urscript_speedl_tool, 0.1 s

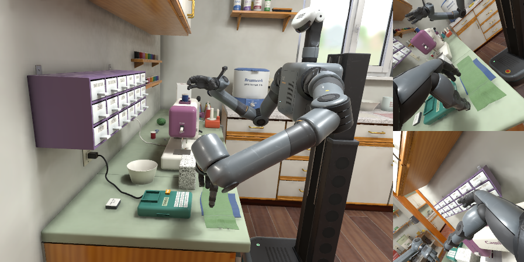R 33 92 1225, -3 14 -99, -99 -17 1, 96, tips 17 -13 122, 29 106 124, 6 107 125, -18 107 121. L 60 374 701, 1 99 15, -2 15 -99, 69, tips 17 -4 125, 28 -92 126, 6 -87 126, -13 -39 82. Camera 477, 1 25 97, 100 -4 0

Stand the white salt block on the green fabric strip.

speedl(in_tool([0.000, 0.000, 0.000, 0.00, 0.00, 0.00]), a=5) # right
rq_move(0) # right
set_thumb([0.000, 0.000, 0.000]) # right
set_index([0.000, 0.000, 0.000]) # right
set_middle([0.000, 0.000, 0.000]) # right
set_ring([0.000, 0.000, 0.000]) # right
speedl(in_tool([0.000, 0.000, 0.000, 0.00, 0.00, 0.00]), a=5) # left
rq_move(0) # left
set_thumb([0.000, 0.012, -0.007]) # left
set_index([0.003, -0.026, -0.012]) # left
set_middle([0.000, -0.030, -0.006]) # left
set_ring([-0.018, -0.193, 0.020]) # left
